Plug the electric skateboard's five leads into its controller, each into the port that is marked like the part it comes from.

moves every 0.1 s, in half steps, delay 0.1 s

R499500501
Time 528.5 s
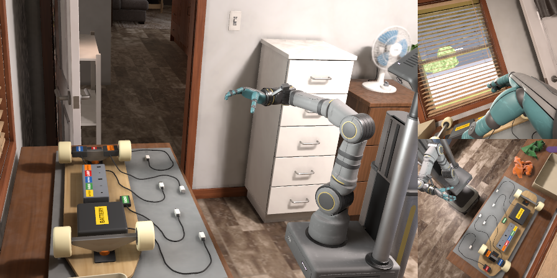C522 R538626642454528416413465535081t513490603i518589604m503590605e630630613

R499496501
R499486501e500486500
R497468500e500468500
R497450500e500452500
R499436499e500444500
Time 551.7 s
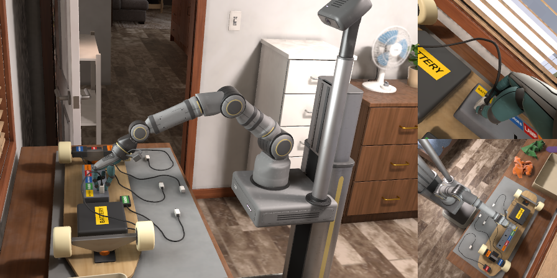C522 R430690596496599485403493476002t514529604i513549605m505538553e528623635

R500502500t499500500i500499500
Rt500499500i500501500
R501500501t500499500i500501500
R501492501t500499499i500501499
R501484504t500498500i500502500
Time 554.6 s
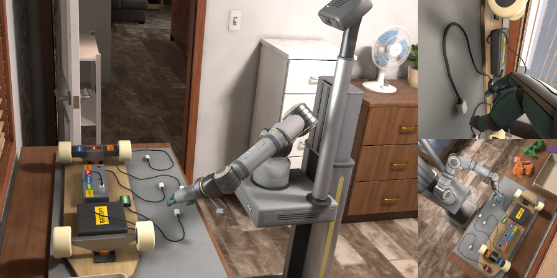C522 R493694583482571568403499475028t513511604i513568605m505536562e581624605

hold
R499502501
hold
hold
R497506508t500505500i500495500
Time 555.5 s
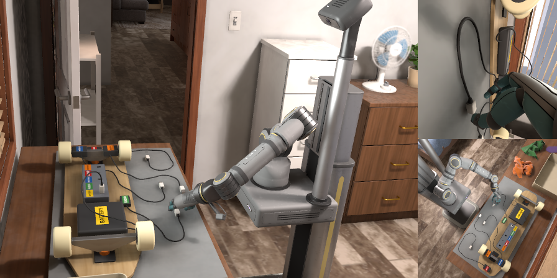C522 R493699585482571568403500475021t513515604i513562606m505536562e581626603

R494526517t500503500i500494500
R497520514t500503500i500494500
R497514511t499504500i500494500
R498508507i500494500
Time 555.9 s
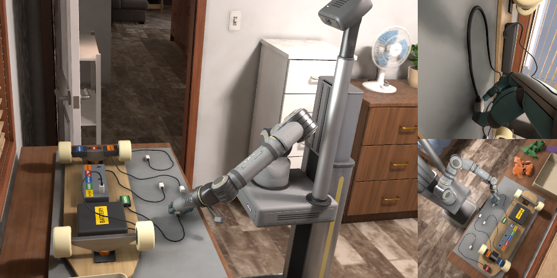C522 R492703588482571568403500475014t513519604i513556606m505536562e581627602

Rt499504500i500494500
Rt500504500i501494500
Rt500504500i501493500
Rt500504500i501493499
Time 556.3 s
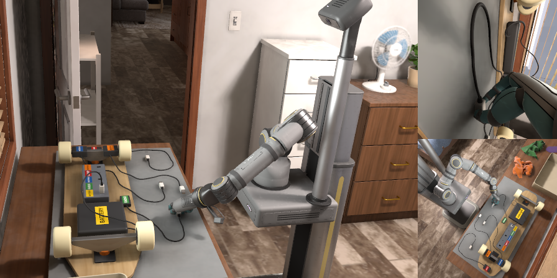C522 R492703588482571568403500475007t513523604i513549606m505536562e581627602

Rt500501500i500496499
Rt501506499i501493497m500500499
Rt501511497i502490496m500500497
Rt501512497i502489496
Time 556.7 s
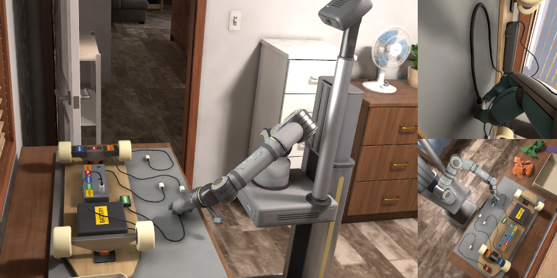C522 R492703588482571568403500475006t512523605i513547606m505536562e581627602

Rt501513496i502488496m500500497
Rm500500497
hold
Rt502511497m500500497
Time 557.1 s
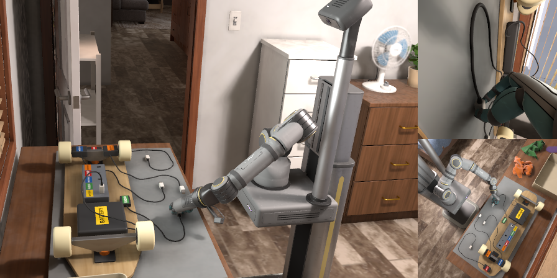C522 R492703588482571568403500475005t512524604i514547606m505537558e581627602

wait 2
Rm500500498
hold
R497500503
Rm500501498
